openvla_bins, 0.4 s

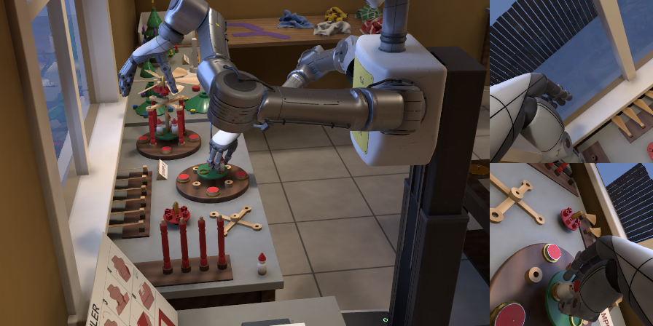R -82 4 1985, -19 76 63, -67 37 -65, 27, tips 15 27 134, 25 71 136, 6 70 136, -11 46 61. L -242 -192 1505, 2 89 46, 100 -3 2, 104, tips 9 10 133, 25 -112 135, 6 -113 135, -11 -113 131. Base. Camera 1015, -2 -89 -47

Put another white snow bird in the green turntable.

132 105 104 128 128 128 88 128 130 128 128 128 128 128 129 128 128 126 134 128 128 128 128 128 128 255 128 128 128 128 128 128 128 128 128 128 128 128 128 128 128
